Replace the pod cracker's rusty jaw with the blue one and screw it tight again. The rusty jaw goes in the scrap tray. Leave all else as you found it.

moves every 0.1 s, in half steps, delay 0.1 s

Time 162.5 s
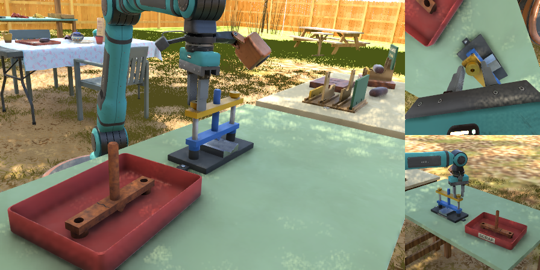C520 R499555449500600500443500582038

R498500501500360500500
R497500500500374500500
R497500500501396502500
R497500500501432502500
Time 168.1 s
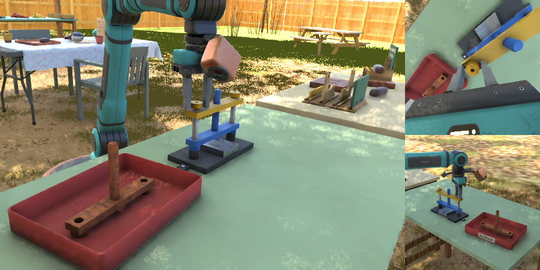C520 R498556449500600500582500558038

R497498500500358500500
R497500500502356499500
R497500500502356499500
R497500500502356499500
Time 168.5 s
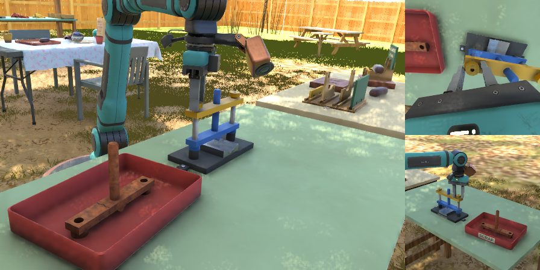C520 R499556449500600500513500599038

R497500500500356500500
R497500500500356500500
R497500500500356500500
R496500501502356499500
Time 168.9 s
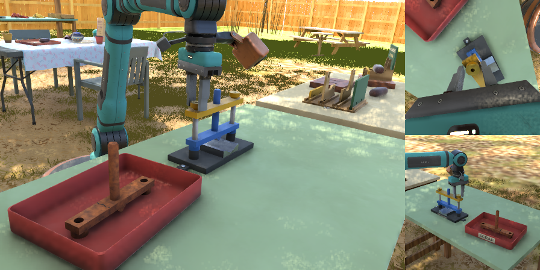C520 R499556449500600499435500576038

R496500501502360499500
R497500500501374502500
R498498501500396500500
R498500501500432500500
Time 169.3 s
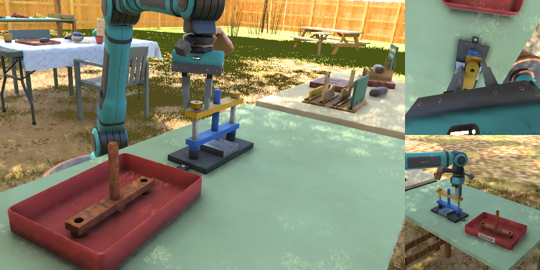C520 R498556449500600500400500509038

R497500500500470500462
R497500500501516502500
R497500500501556502500
R497500500500596500500
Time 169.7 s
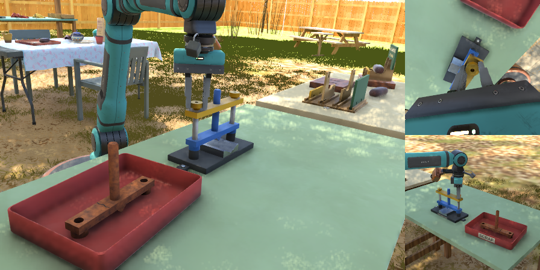C520 R499556449500600500400500494027

R497500500500622500500
R497500500500638500500
R497500500500642500500
R497500500500644500500
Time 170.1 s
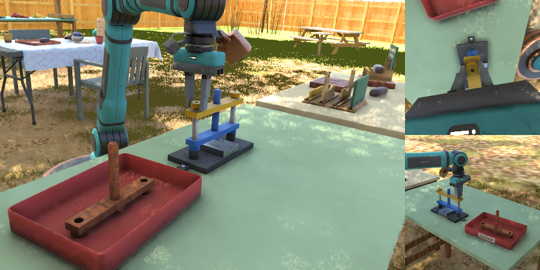C520 R498556449500600500419500558027

R497500500500644500500
R497500500500644500500
R497500500500644500500
R497500500500644500500
